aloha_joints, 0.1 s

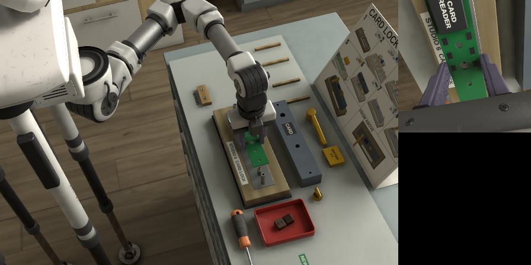R joints -45 97 86 126 82 89 9, 608 -119 967, 0 1 -100, 100 0 0, 41. Torso joints 664. Base. Camera 374 -912 2013, 8 64 -77, 97 -24 -10
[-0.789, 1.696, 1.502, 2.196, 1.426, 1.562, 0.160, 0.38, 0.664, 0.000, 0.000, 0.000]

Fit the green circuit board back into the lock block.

[-0.790, 1.695, 1.502, 2.196, 1.427, 1.562, 0.165, 0.30, 0.664, 0.000, 0.000, 0.000]
